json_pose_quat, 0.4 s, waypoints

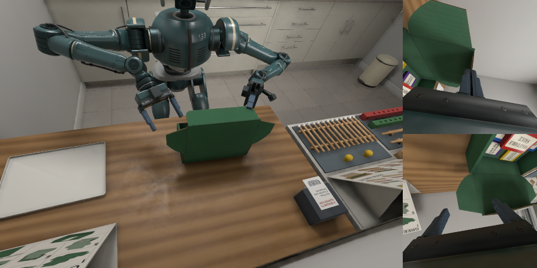R 495 -160 207, 77 35 -53, -42 91 0, 99. L 503 146 227, 82 -58 3, -4 0 100, 2. Base. Camera 957 -219 712, -59 25 -77, 27 96 10
{"right": {"position": [0.495, -0.160, 0.207], "rotation": [0.474, -0.187, 0.854, 0.104], "gripper": 0.099}, "left": {"position": [0.503, 0.146, 0.227], "rotation": [0.634, 0.622, 0.311, 0.338], "gripper": 0.002}, "base": [0.000, 0.000, 0.000]}

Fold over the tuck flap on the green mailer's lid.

{"right": {"position": [0.495, -0.160, 0.206], "rotation": [0.473, -0.187, 0.855, 0.104]}, "left": {"position": [0.508, 0.149, 0.250], "rotation": [0.560, 0.678, 0.422, 0.222], "gripper": 0.000}}
